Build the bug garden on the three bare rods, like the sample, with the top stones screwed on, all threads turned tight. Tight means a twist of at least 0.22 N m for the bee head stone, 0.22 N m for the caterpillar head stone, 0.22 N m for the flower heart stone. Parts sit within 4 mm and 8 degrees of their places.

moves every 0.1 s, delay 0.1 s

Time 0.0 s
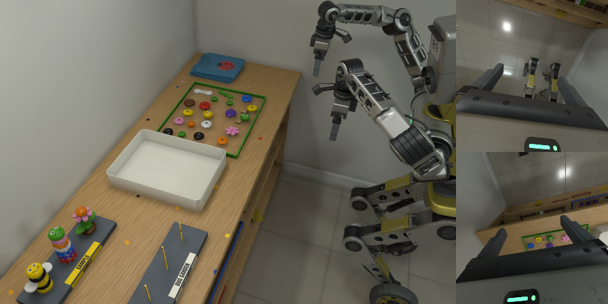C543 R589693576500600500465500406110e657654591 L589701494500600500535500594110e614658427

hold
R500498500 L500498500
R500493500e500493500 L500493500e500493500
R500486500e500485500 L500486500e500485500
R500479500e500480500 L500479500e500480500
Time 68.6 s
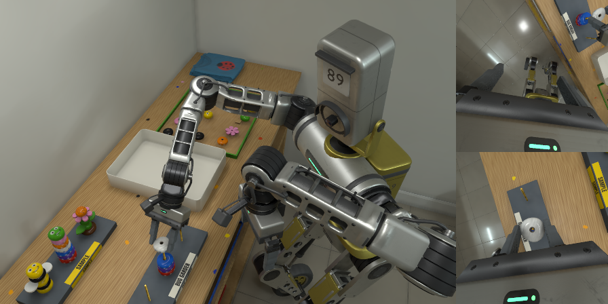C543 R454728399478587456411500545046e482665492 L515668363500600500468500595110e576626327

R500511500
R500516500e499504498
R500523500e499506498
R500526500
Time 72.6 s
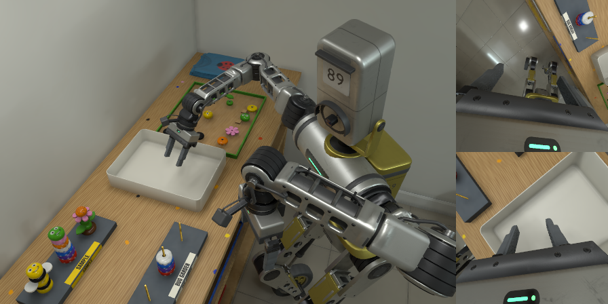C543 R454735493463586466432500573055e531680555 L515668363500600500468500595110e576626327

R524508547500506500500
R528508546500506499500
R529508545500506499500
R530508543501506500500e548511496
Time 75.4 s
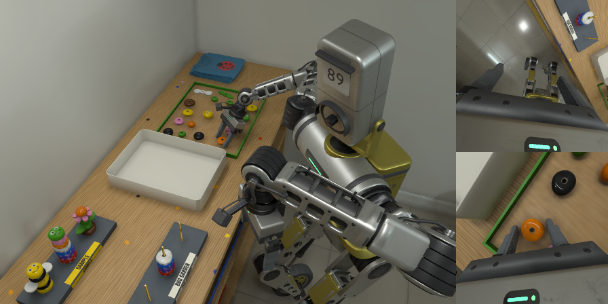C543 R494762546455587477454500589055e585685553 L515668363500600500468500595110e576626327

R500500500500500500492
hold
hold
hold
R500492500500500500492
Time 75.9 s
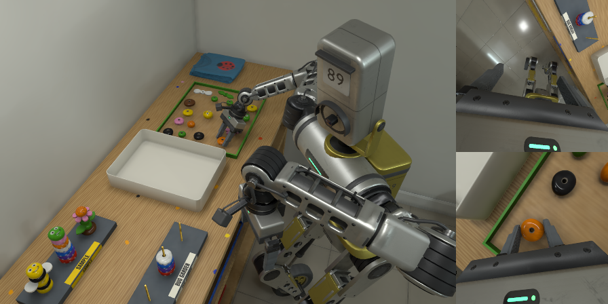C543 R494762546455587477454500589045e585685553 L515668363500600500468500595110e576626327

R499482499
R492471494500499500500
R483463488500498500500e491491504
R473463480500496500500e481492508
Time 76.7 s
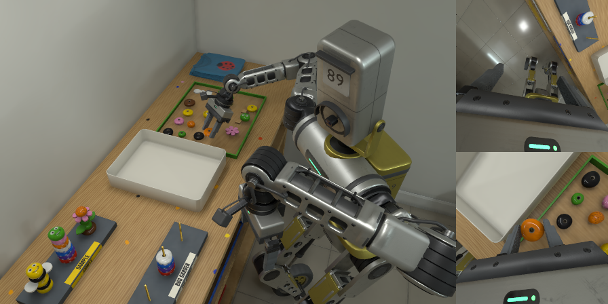C543 R480741534458587473447500585045e573680557 L515668363500600500468500595110e576626327

R466491457500494500500
R468490455500493500500
R470491454500493500500
R473491452500493501500
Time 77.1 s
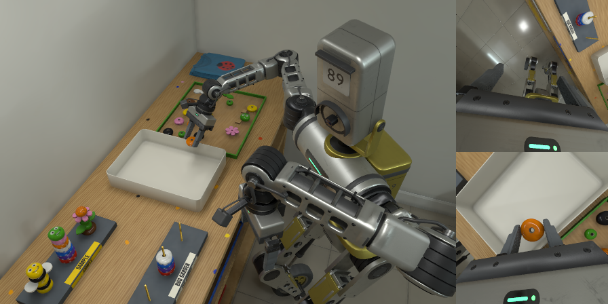C543 R465737515461587470438500579045e552679559 L515668363500600500468500595110e576626327

R477491451499494501500
R480491450499494500500
R482491448500494500500
R485491447500494500500
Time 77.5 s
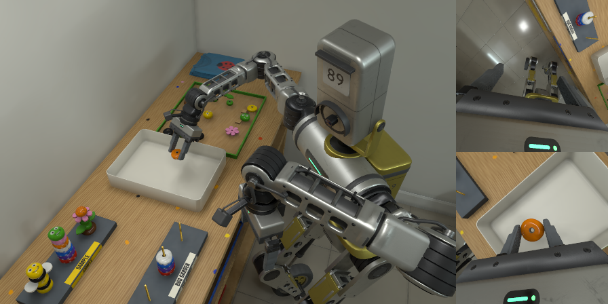C543 R454733493464587465431500572045e531678555 L515668363500600500468500595110e576626327

R489491447500493500500
R492491446500493501500e461494476 Le499500500
R494491445500494501500
R497491445500494500500
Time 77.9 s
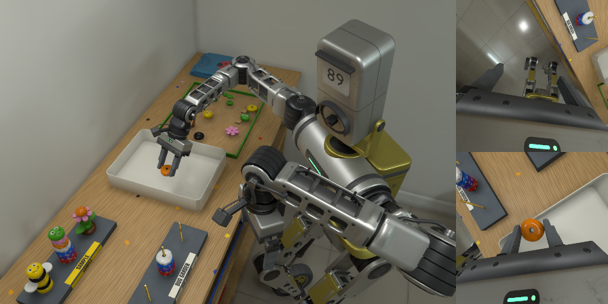C543 R449730469468587462424500565045e512677546 L515668363500600500468500595110e576626327

R502493445500494500500
R506492445499494500500
R510492446499494500500e473494466
R512493446500494500500e475492464
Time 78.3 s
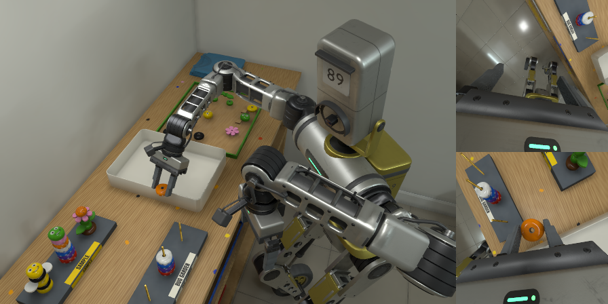C543 R449726445471587459418500558045e497675532 L515668363500600500468500595110e576626327

R513492446500494501500e477492461
R514492447500494500500e480495461
R514493449499494500500e483496460
R511498457499495500500e487498464
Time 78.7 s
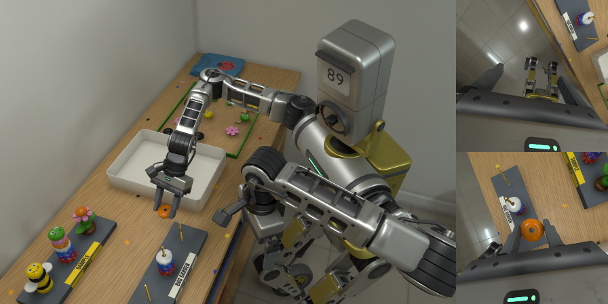C543 R455723421475587457413500550045e487672514 L515668363500600500468500595110e576626327

R507502469500497500500e492498474
R504505484
R502506495
R500504500
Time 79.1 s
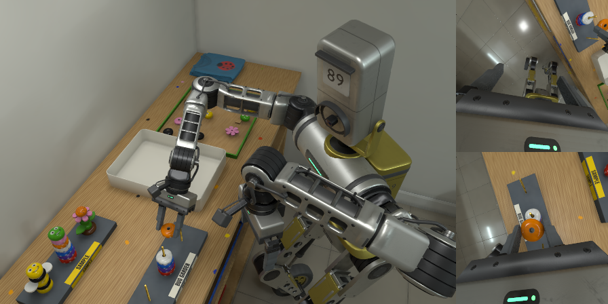C543 R458723407477587456411500546045e483672502 L515668363500600500468500595110e576626327

hold
hold
hold
R497500496
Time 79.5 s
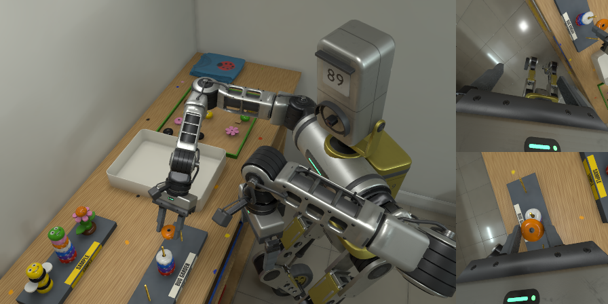C543 R458724407477587456411500546045e483672502 L515668363500600500468500595110e576626327

R495501491
R493502486
R491503484
R492504487
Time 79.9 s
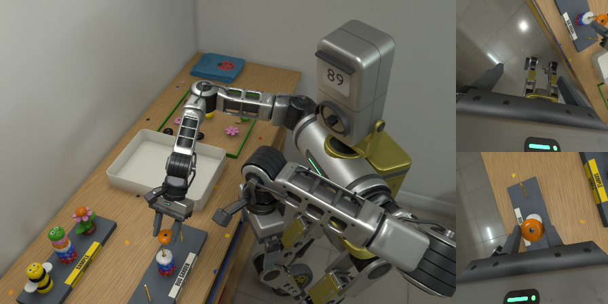C543 R456725402478587456411500546045e482673498 L515668363500600500468500595110e576626327

R495505491
R498505495
R499504498
R499504500
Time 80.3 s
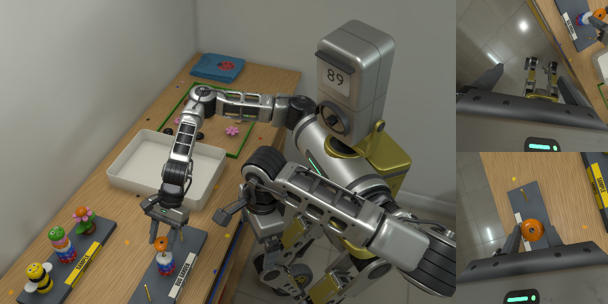C543 R454727399477587456411500546045e481674494 L515668363500600500468500595110e576626327

R500504501
R500505501
R500506500
R500513500
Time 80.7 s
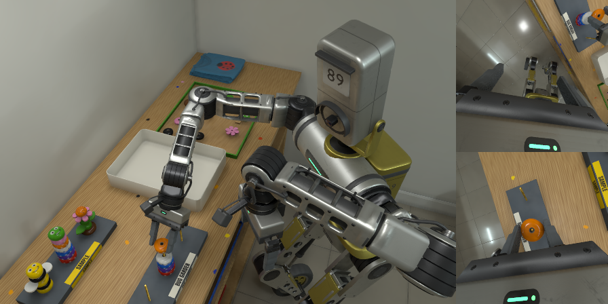C543 R454729399477587456411500546045e481675494 L515668363500600500468500595110e576626327

R500519500
R500521500
R500518500
R500511500
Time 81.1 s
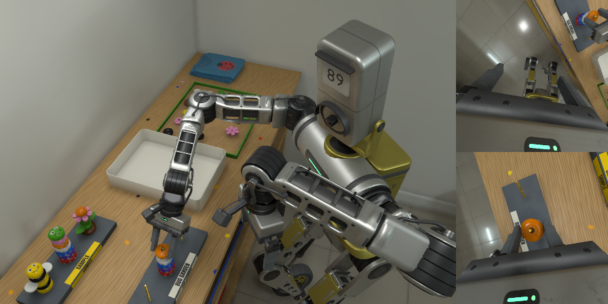C543 R454737399477587456411500546045e481679493 L515668363500600500468500595110e576626327

R500504500
hold
hold
R500500500500499500510
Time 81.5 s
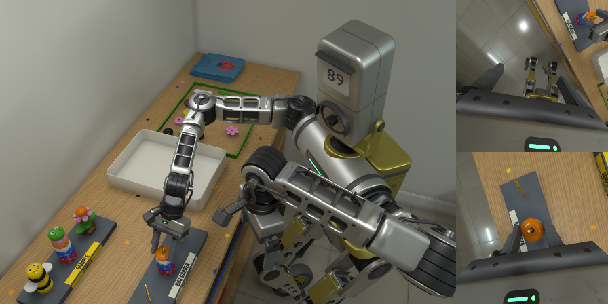C543 R454739399477587456411500546045e481680493 L515668363500600500468500595110e576626327

hold
hold
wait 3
R500493500
R500484501
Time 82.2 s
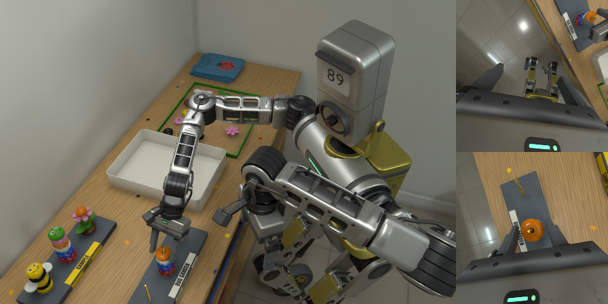C543 R454739399478587456411500545055e481680493 L515668363500600500468500595110e576626327

R500471504500501500500
R499464511500502500497
R498474528500504500500
R497491544500506500500e510491541
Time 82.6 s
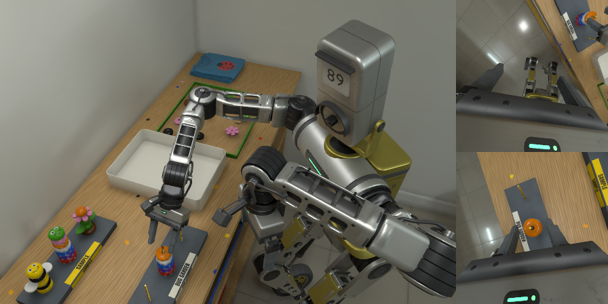C543 R454728401477587456411500546054e482675496 L515668363500600500468500595110e576626327

R496501552500507500500
R497505553500507500500
R497507553500507500500
R496507553500507500500
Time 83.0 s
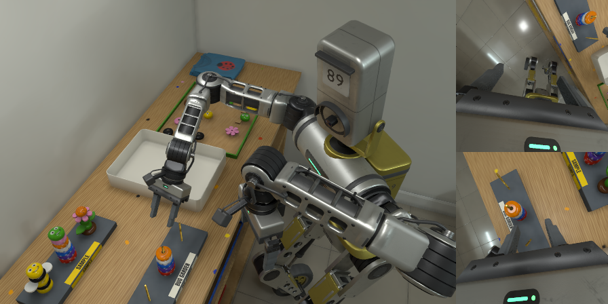C543 R452726422472586458417500555052e487674515 L515668363500600500468500595110e576627327

R497507553501507500500
R497507553501508499500
R497507553500508499500e530501535
R497507553500507500500
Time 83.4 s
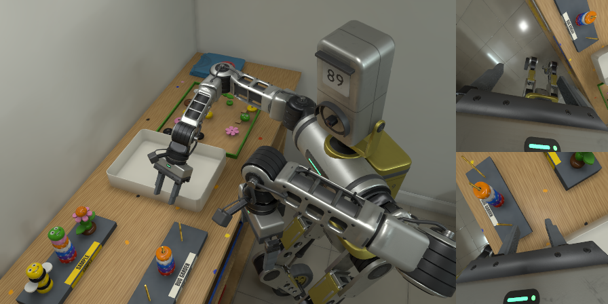C543 R451729446468587462423500564052e498676532 L515668363500600500468500595110e576627327

R497506552500507500500
R497507552500507500500
R497507553501507500500
R498507553501507500500
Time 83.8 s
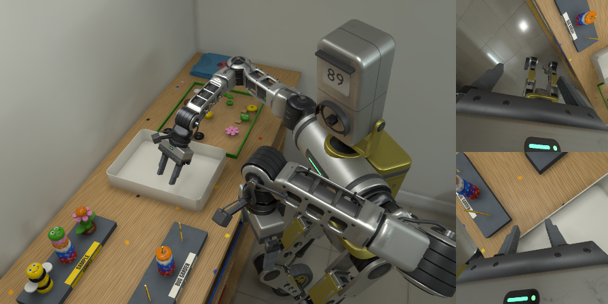C543 R449732469464586465431500572052e513677546 L515668363500600500468500595110e576626327

R498506553500507500500
R498506553500507500500
R498506553500507500500
R498507553500507500500
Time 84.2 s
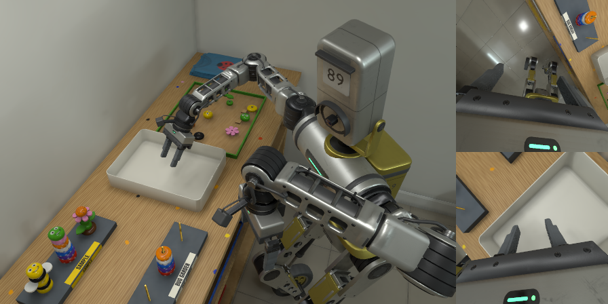C543 R449735493460586469439500579052e527678553 L515668363500600500468500595110e576626327

R498507553500507500500
R498506553501507500500
R498506553501508500500e517503504 Le499500500
R499507553500508500500e515504503
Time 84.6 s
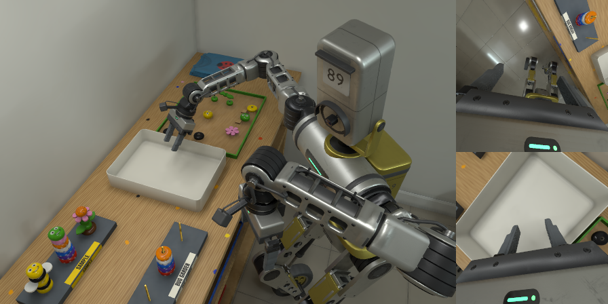C543 R448738516457586474448500585052e537678557 L515668363500600500468500595110e576626327

R499507553500507500500e511503502
R499507553500507500500
R499507553500507500500
R499509553500507500500
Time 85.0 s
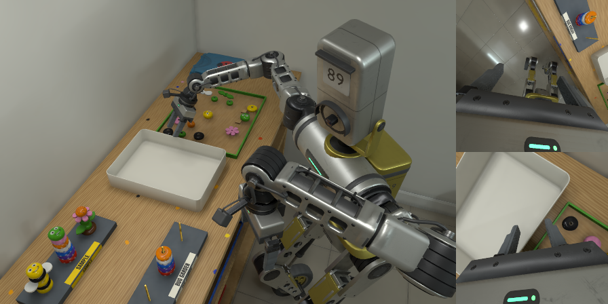C543 R447741540455586478457500591052e543679558 L515668363500600500468500595110e576626327

R500511553501507500500
R500512552501507500500
R500512551500507500500
R500513548500506500500
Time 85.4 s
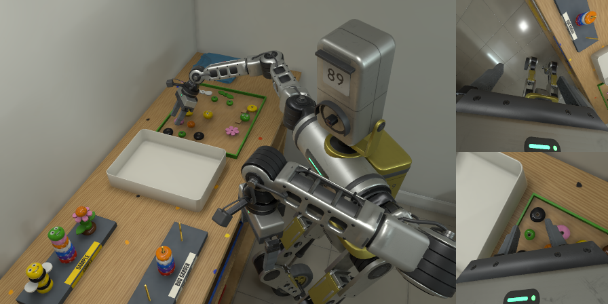C543 R447745563453587483467500594052e541679558 L515668363500600500468500595110e576626327

R500517534501504500500
R500520519501503500500
R500516508
R500509503
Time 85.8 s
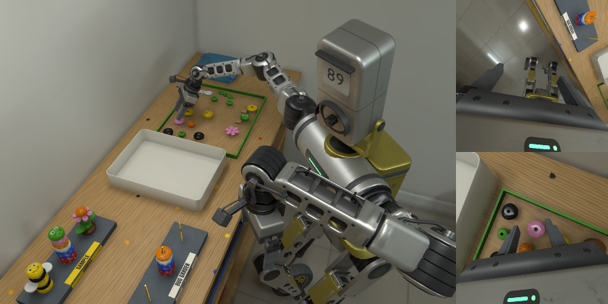C543 R447753578452587487474500596052e535680556 L515668363500600500468500595110e576626327

hold
R500501500
hold
hold
hold
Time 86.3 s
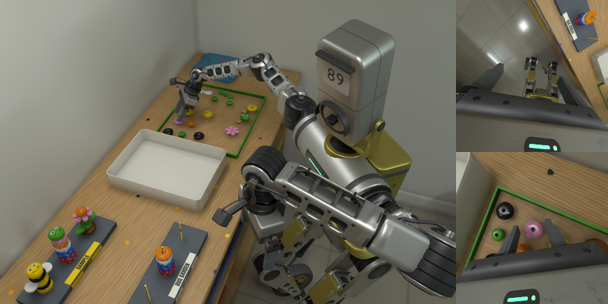C543 R447755579452587487474500597052e533680556 L515668363500600500468500595110e576626327

R500505500
R500510500
R500513499
R500514499
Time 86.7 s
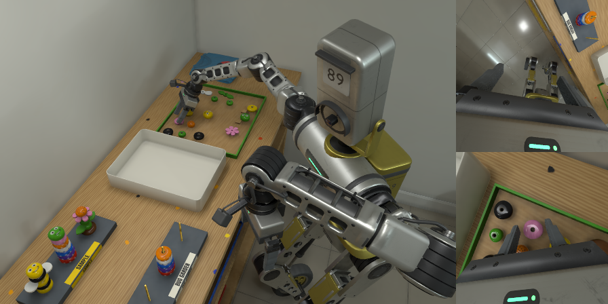C543 R447758579452587487474500597052e532680555 L515668363500600500468500595110e576626327

R500511500
R500507500
hold
R500501500
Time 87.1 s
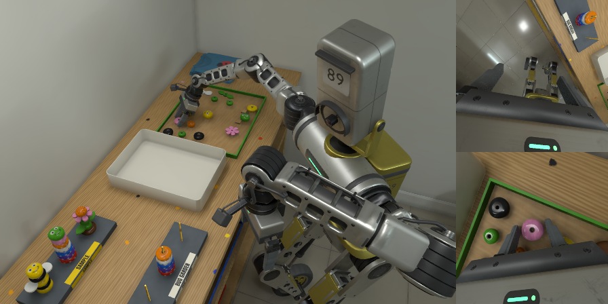C543 R447762578452587487474500597052e529681554 L515668363500600500468500595110e576626327

R500500500500500500492
hold
hold
R500500500500500500492
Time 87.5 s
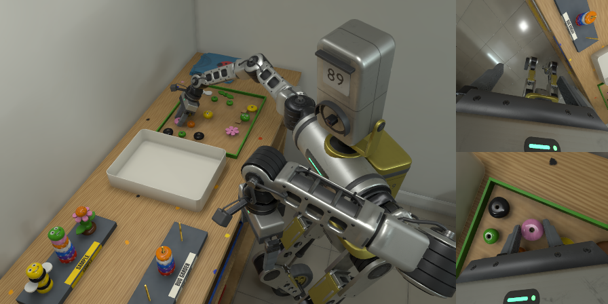C543 R447762578452587487474500597045e529681554 L515668363500600500468500595110e576626327

hold
R500500501500500500492
hold
hold
hold
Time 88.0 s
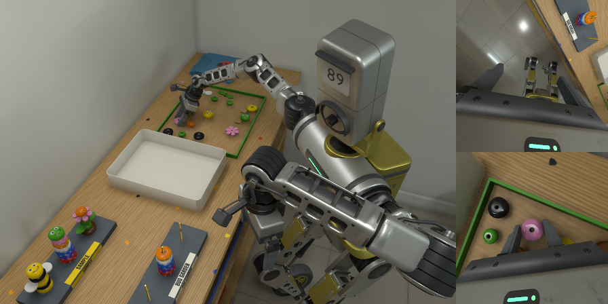C543 R447762579452587487474500597044e529681554 L515668363500600500468500595110e576626327

R500493500
R500484498
R500474489500499500500
R500467479500497500500
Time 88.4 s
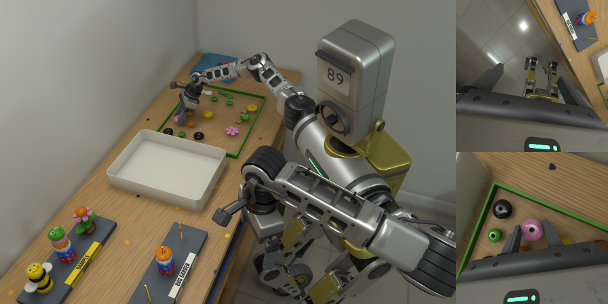C543 R447758578452587487474500596044e531680555 L515668363500600500468500595110e576626327

R499469467500495500500
R498477456500494500500
R498482450500493500500
R498483449499493500500
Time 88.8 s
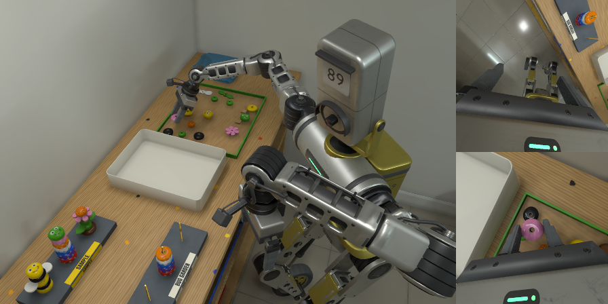C543 R446746562453587484467499594044e540679558 L515668363500600500468500595110e576626327

R499486448499493500500
R500490447500493500500
R500492446500492500500
R501493446499492500500
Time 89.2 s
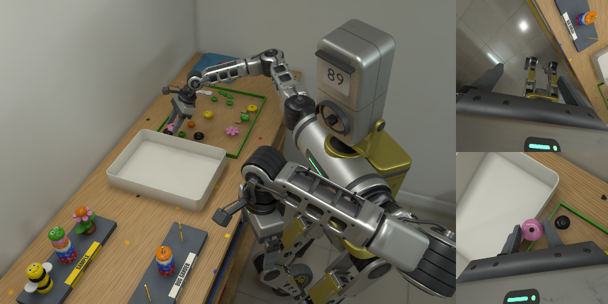C543 R446740539455587479457499590044e542677558 L515668363500600500468500595110e576626327

R501492447499493500500e490503499
R501492447500493500500
R501492447500492500500
R502492447500492500500
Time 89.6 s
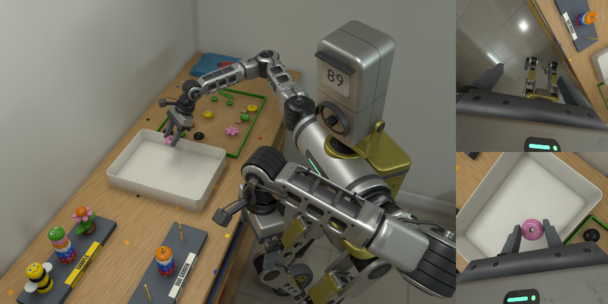C543 R447737515457587474447499585044e537678557 L515668363500600500468500595110e576627327

R503492447500493500500
R503492447499493500500
R503493447499492499500
R504492447500492499500e470499487
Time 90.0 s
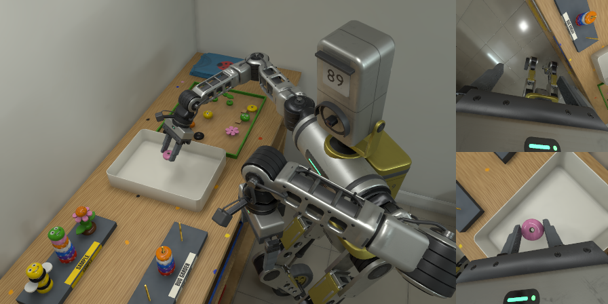C543 R448733492461587469438500578044e528679554 L515668363500600500468500595110e576627327

R504492447500493500500e469497485
R505492447499493501500e469497482
R505492448500492500500e467499479
R505492448500492500500e467499476
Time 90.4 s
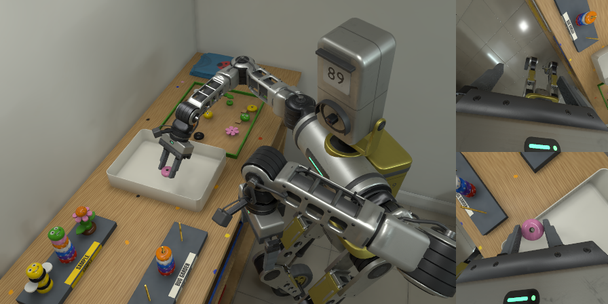C543 R450730468465587465429500571044e514678547 L515668363500600500468500595110e576626327

R506492447500493500500e469497473
R507491447500493500500e469496470
R506491448499492500500e471496467
R506492448499492500500e473497466
